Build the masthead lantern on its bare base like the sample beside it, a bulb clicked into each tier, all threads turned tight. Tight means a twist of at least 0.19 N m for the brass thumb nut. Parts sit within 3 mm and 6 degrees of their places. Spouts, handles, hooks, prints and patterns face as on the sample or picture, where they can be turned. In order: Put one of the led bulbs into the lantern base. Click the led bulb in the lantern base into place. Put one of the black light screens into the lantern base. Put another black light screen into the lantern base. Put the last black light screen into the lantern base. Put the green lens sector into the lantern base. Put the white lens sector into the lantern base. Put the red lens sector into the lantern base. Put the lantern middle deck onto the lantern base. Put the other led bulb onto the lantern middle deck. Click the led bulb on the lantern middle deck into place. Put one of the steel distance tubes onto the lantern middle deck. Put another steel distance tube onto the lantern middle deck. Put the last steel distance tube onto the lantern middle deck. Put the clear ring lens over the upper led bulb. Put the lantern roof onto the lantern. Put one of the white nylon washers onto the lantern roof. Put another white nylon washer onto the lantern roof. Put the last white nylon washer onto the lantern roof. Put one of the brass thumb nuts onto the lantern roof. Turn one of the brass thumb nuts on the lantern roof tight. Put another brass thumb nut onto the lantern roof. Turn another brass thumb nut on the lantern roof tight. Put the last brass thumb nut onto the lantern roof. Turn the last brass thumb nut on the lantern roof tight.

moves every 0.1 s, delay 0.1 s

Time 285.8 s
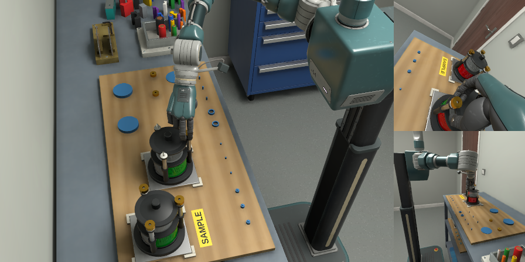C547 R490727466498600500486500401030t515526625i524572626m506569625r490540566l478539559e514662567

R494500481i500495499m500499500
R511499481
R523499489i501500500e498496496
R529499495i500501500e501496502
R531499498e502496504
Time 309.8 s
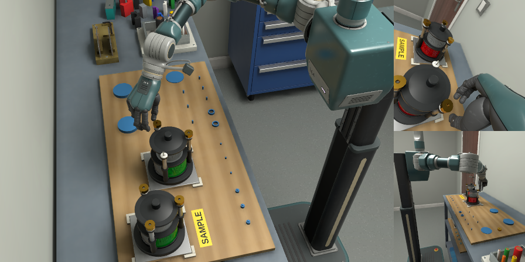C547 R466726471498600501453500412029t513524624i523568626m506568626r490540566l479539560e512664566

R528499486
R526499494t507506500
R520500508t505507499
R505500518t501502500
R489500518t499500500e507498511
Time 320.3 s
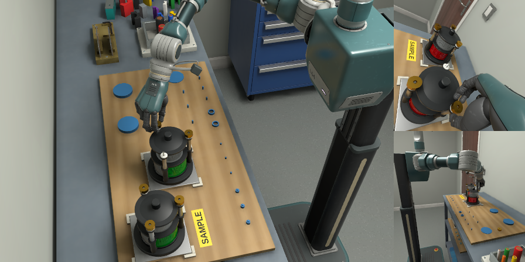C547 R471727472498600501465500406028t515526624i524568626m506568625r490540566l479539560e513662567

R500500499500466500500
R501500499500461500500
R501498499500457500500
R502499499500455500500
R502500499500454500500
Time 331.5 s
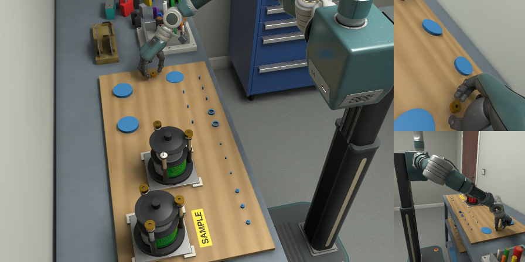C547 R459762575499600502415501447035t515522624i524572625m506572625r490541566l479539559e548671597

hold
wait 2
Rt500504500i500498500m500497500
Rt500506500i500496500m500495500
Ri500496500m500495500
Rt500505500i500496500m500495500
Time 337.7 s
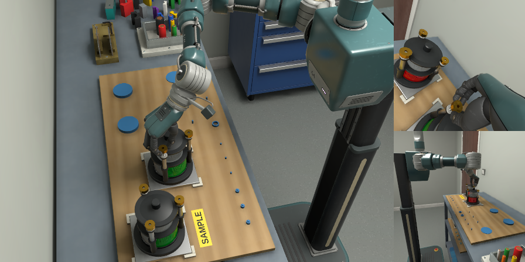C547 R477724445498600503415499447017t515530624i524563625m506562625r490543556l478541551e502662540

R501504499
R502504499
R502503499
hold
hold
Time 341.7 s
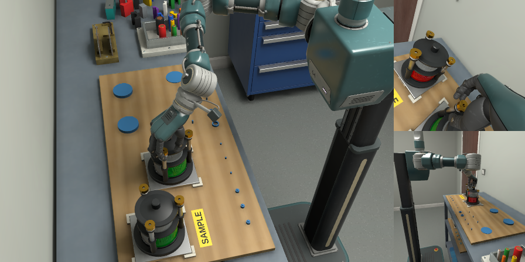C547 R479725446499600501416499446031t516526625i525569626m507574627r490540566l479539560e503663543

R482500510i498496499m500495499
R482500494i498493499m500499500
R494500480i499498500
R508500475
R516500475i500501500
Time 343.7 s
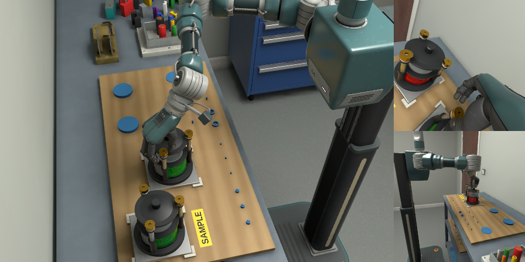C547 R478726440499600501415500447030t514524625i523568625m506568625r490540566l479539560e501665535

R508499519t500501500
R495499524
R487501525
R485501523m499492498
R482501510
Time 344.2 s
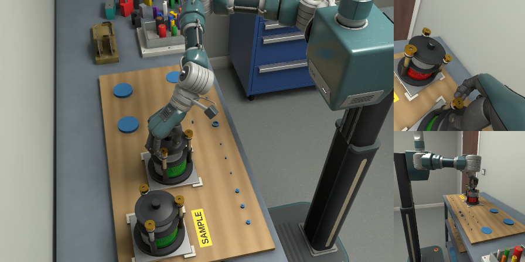C547 R477726449499600501416500446032t515526625i525574626m506570626r490540566l479539560e503665546

R482500493i499493499m500499500
R494500480i500498500
R508500475
R516500475i500501500
R519499477
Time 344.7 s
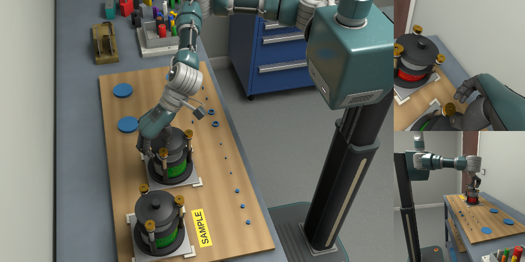C547 R473726444499600502415500447032t508521625i524568625m506568625r490540566l479539560e501666538

R521499488t508507499
R520500504
R508500519t501501500
R495499524
R486500525t499499500
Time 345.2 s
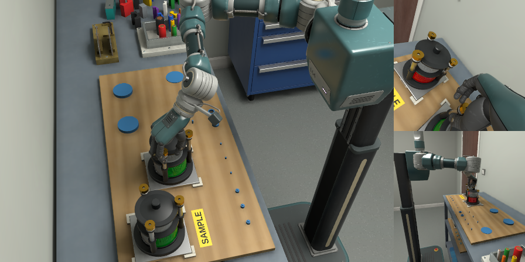C547 R481726443499600501416499446030t516526624i523568625m507573627r490540566l479539560e502667541

R485501523m499493498
R482501511m499495499
R482500494i499494499m500499499
R494499480i500498500
R508500475m500501500
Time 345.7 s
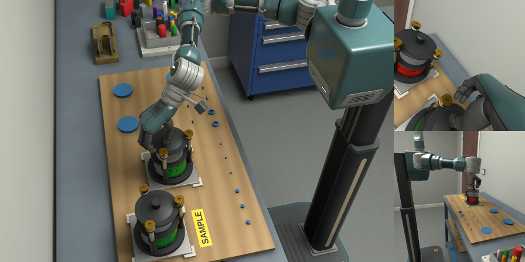C547 R471726449499600501415500447028t515525624i523568625m506567625r490540566l479539560e503667542

R516500475i500501500
R518499476
R516499486t508507500
R511500500
R507500506t501501500
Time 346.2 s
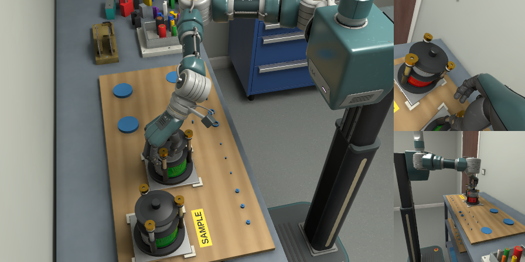C547 R478726439499600501415500447029t515525624i523569625m506568625r490540566l479539560e501669535

Rt499500500
hold
hold
hold
hold
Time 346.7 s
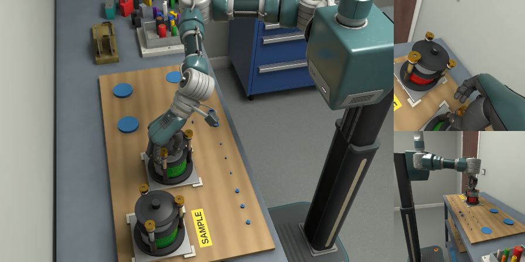C547 R479726440499600501415500447028t515526624i523569625m506568625r490540566l479539560e501669536

R507500502
R511500505
R504500512
R492500519
R486500525
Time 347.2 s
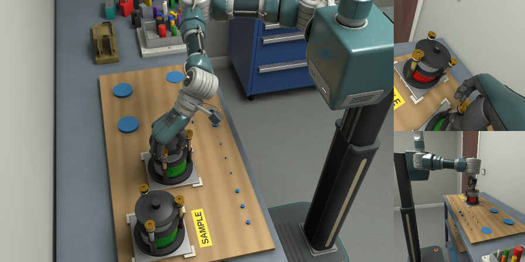C547 R481726443499600501416500446030t515526624i523569625m507573626r490540566l479539560e502669541

R484501525500501500500m499493498
R482500511i499496500m500494499
R482500494i499493499m500499500
R494500480i500498500
R508500475
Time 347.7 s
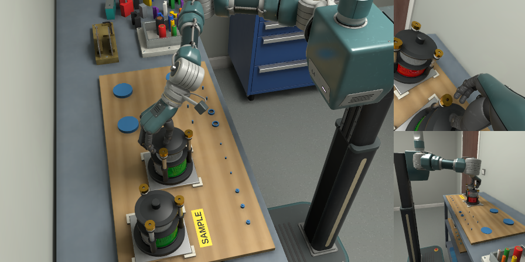C547 R472726449499600501415500447027t515526624i523568625m506567625r490540566l479539560e503669543

R516499475i500501500
R519499477t505502500
R521499488t508507500
R520500505
R508500519t501501500
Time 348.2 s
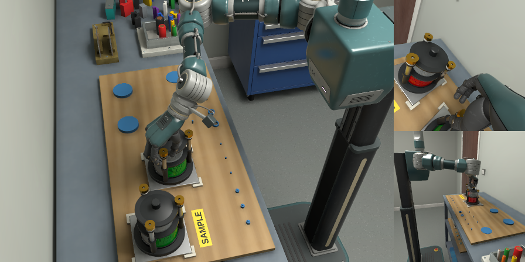C547 R480726439499600501415500447028t515525624i523568625m506568625r490540566l479539560e501671537

R495500524t499500500
R486501525
R485501524m499493498
R482501511m499494499
R482500494i499493499m500499500
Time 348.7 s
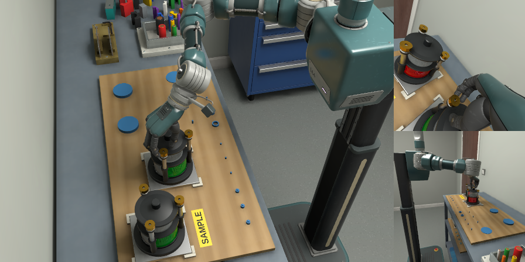C547 R475726451499600501415500447029t515526624i524571626m506568625r490540566l479539560e504671547

R494499479i500498500
R508500475
R515500475i500501500m500501500
R519499477
R521499488t508507500
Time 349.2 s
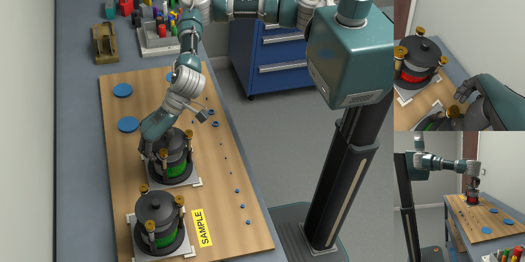C547 R476727442499600501415500447034t510519625i524568625m506568625r490540566l479539560e502672536

R520500505
R508500519t501501500
R495500524
R487500525t499499500
R485501523m499492498
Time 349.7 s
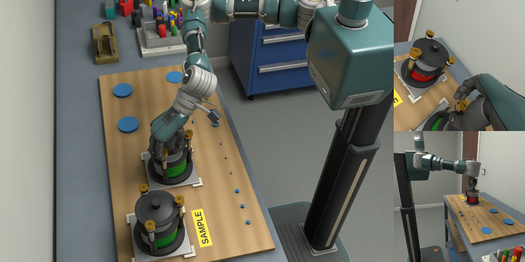C547 R479726446499600501415499447032t516526625i524570625m507574627r490540566l479539560e503673544

R482501511i499495500
R482500494i499493500m500499500
R494499480i500498500
R508500475
R515500475i500501500
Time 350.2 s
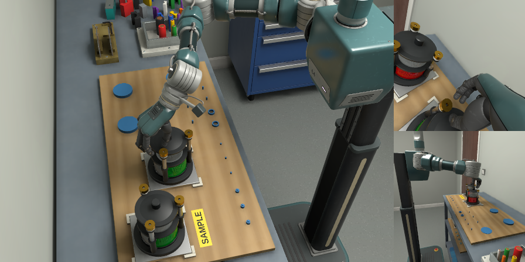C547 R472727446499600501415500447028t513524625i524567626m506568625r490540566l479539560e503673541

R518499476t505503500i500501500
R521499489t507507499
R521500506
R508500519t500501500
R494500523
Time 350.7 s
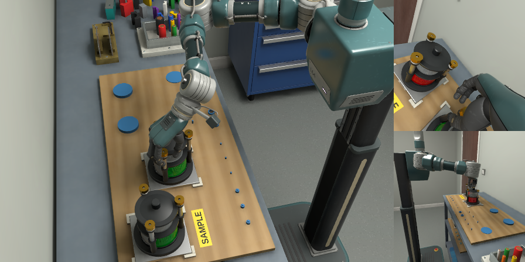C547 R482727441499600501415500447027t516526624i524568625m506568625r490540566l479539560e502674539

R486501525
R485501524m499493498
R482500511m499494498
R482500494i499493499m500499500
R494500479i500498500
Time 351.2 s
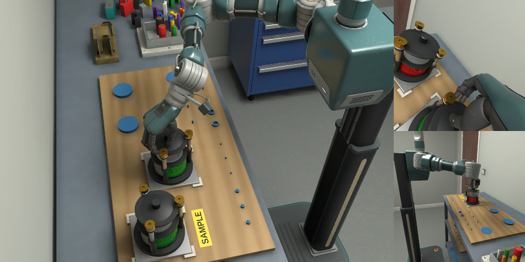C547 R474727451499600501415500447028t515525625i524570626m506568625r490540566l479539560e505674547

R508500474
R516499475i500501500m500501500
R518499477t506502500e491453476
R517499485t511506500
R509498502t504504499
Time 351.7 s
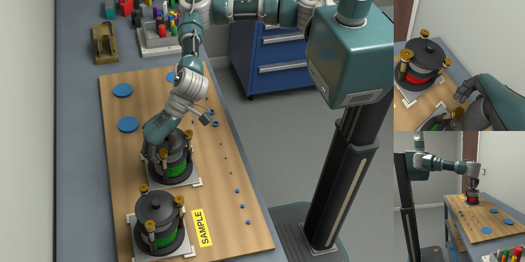C547 R477726439498600501415499447030t514524625i524568625m506568625r490540566l479539560e501663534

R502501515t500501500
R492499520500499500500
R494500513500490500500
R499500503500480500500
R501500499500471500500
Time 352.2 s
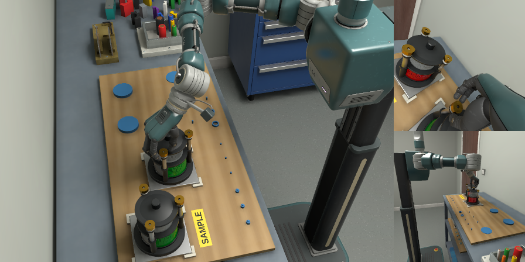C547 R477727445499600501421500439028t515525625i524568625m506569625r490540566l479539560e502663542

R501500499500465500500
R501499500500464500500
R501499500500465501500
R501499499500465501500
R501499499500464500500
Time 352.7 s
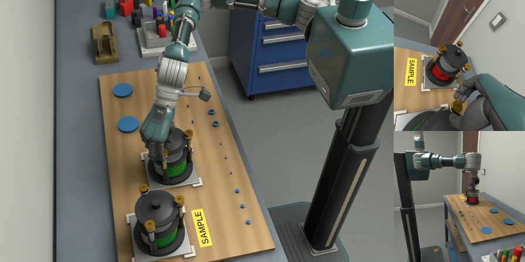C547 R476727445498600501471500404028t515525625i524568625m506569625r490540566l479539560e504663546

R501499499500462500500e498526490
R502500500500459500500
R502500500500455500500
R502499499500453500500
R502500498500452500500e494506456
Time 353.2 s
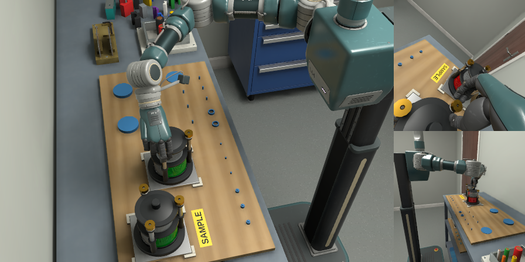C547 R476727446498600500543501410028t515525625i524568625m506569625r490540566l479539560e501674535

R502500498500454500500
R501499499500462501500
R501499500500473501500
R501499501500486501500
hold
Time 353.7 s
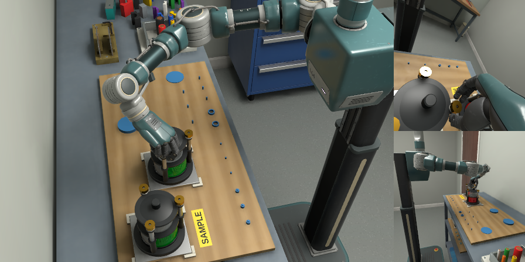C547 R477727445499600499590500456028t515525625i524568625m506569625r490540566l479539560e500675518

hold
R501500499501500500500
hold
hold
Rt500505500i500495500m500496500
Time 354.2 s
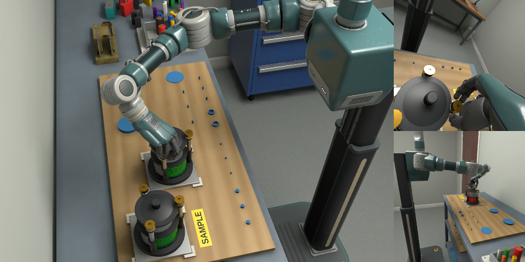C547 R476727445499600499591501458028t515525625i524568625m506569625r490540566l479539560e500674517

Rt500506500m500495500
Ri500495500m500495500
Rt500505500i500495500m500495500
Rt500504499i500498499m500498499
Rt501517495i499492498m500493497r500500498l500501498
Rt503528489i498487495m499488494r500500497l501500497
Rt504532486i497484494m499485493l501501497
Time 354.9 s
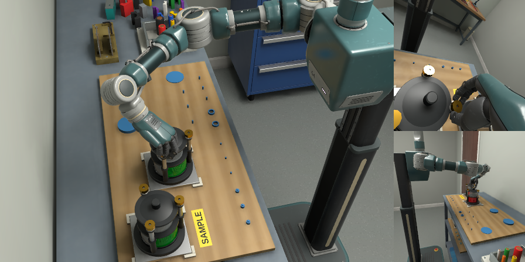C547 R476727445499600499590501457017t515531625i524563625m506564625r490540565l478539559e500674517

R502499499500502500500t503532486i497483494m499484493r500500497l501501497
R503499498500508500500r500500497e500498507
R503500498500514500500l500500498
R503500498500520500500t504532486m500486494r500500497l500500498
R503500498500524500500
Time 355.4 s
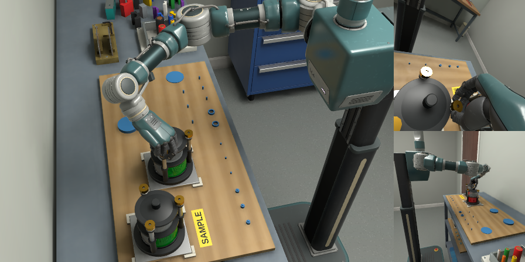C547 R476727446499600500583501445015t513532624i524561625m506562625r490540561l479540555e500674523

R502500498500526500500t507532486r500501497l500501498
R502499498500524500500e502497523
R502500498500517501500
R502500498500512501500t509532486i497486495m499485493r499501498l500501498
R501499498499509500500
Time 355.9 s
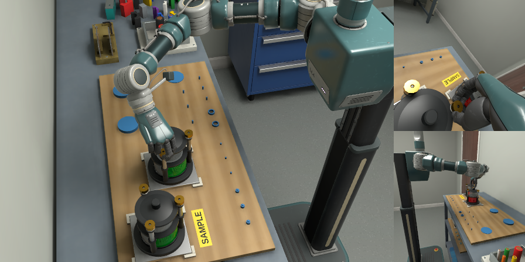C547 R477727446498600500556501417015t512531624i524560625m506563625r490541558l479541553e501673534

R501500498499509500500
R502500498500509500500r500502499
R502500498500511500500
R502500498500518500500
R502499498500521500500
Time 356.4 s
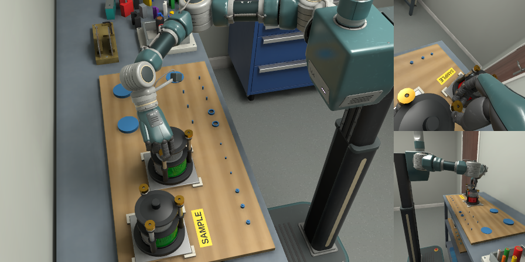C547 R477727445499600500540501408015t513531624i525561625m506562625r490543556l478542551e502673539

R502500498500517500500t509533485i496486494
R501500498500512500500
R501499498500509501500e501493506
R501499498500509501500
R501499498500509500500
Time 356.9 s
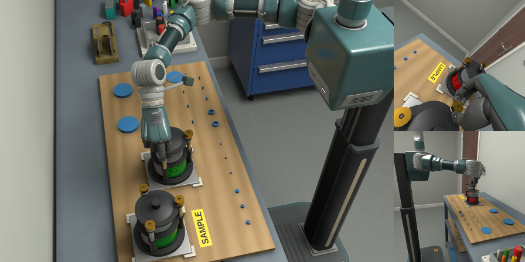C547 R477727445498600500515500401015t512531624i523561625m506562625r490543556l478542551e503670543

R501499498500509500500t511533485
R501499498500509501500
R501499498500509501500
R501499498500509500500
R501499498500509500500
